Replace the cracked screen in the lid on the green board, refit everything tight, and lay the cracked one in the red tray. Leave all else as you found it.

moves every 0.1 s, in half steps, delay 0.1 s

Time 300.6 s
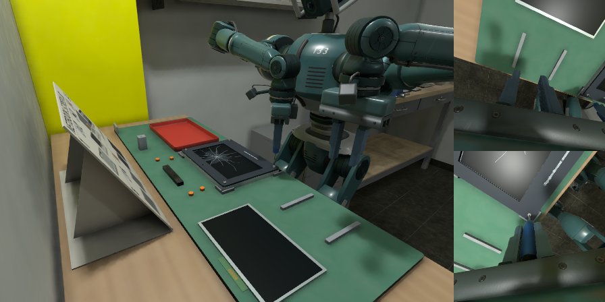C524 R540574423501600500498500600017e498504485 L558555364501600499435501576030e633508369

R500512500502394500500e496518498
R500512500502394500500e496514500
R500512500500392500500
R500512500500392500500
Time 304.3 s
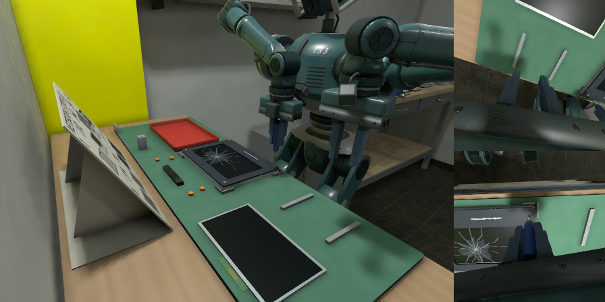C524 R540573423502600500562499421017e508487485 L558556364501600499435501576030e633508369

R500510500498560500500
R500520500500514500500
R500516500500460500500
R500512500500416500500
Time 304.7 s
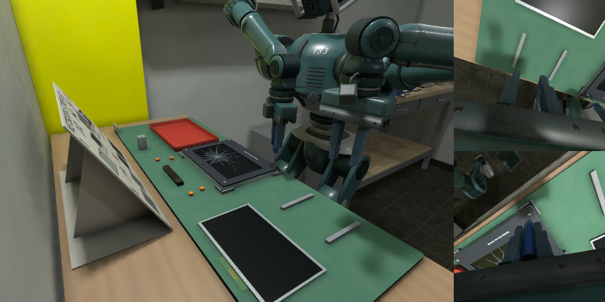C524 R540574423501600500525500403017e511484485 L558555364501600499435501576030e633508369

R500512500500398500500
R500512500502394500500
R500512500500392498500
R500512502500392498500
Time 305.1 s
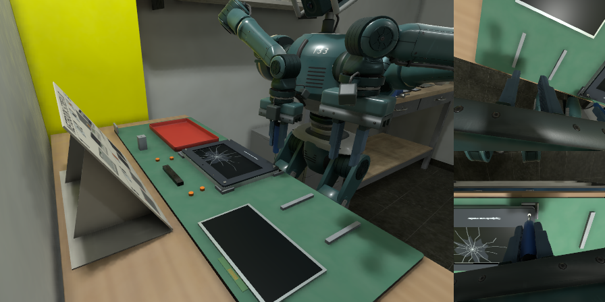C524 R540574423501600500578499438017e507489485 L558556364501600499435501576030e633508369

R500512502500392500500
R500512500500392500500
R500512500502392500500e486528498
R500512500502392500500e488526498
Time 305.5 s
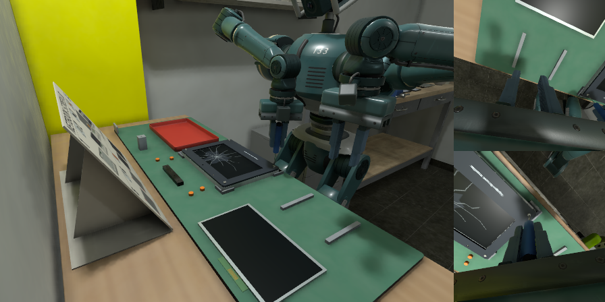C524 R540574423501600499599499512017e503495485 L558556364501600499435501576030e633508369

R500512500502394500500e488524500
R500512500500394498500
R500512500500392498500
R500512500500392500500
